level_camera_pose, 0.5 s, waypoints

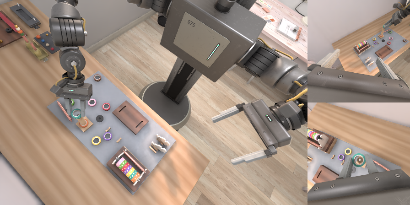R -196 604 215, -3 82 -57, -100 0 6, 37. L 261 372 85, -72 64 -26, -11 27 96, 110. Camera 1566, 16 89 42, 98 -18 0
R451651304497582443400500506037 L565593271428564474489527596110

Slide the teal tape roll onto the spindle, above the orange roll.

R451663303496582443400500506034
